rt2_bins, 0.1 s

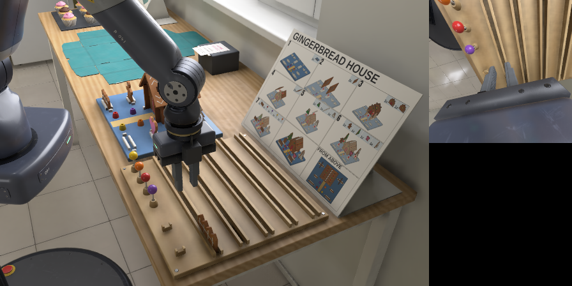R 476 -54 83, 0 1 -100, 86 52 0, 22. Base. Camera 578 -691 620, -6 82 -57, 100 8 1

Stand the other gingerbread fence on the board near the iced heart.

0 138 114 126 128 128 128 205 128 128 128
